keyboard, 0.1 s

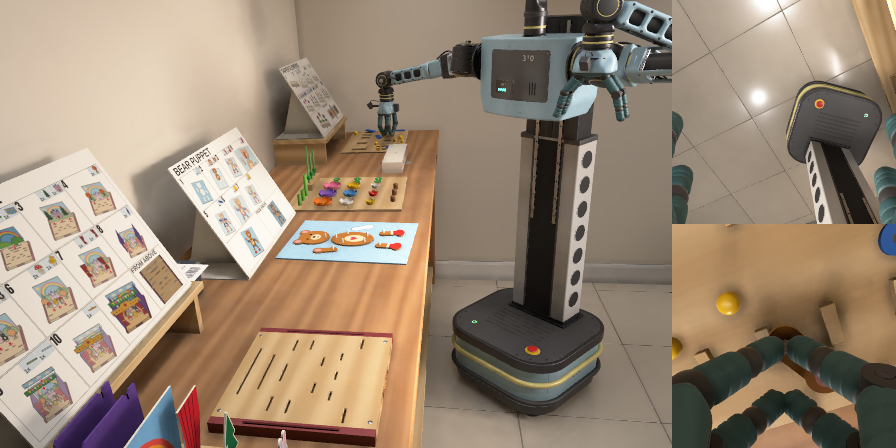R 185 513 2318, 0 100 0, 52 0 86, 0, tips 19 -7 131, 19 9 131, -19 6 130, -19 -6 130. L 547 257 1230, 0 100 0, -78 0 63, 112, tips 19 66 131, 19 -66 131, -19 -66 131, -19 66 131. Base. Camera 1343, -3 37 93, 100 7 0

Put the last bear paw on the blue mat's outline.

R> s1 x1 L> s1 B 18 15 0.0
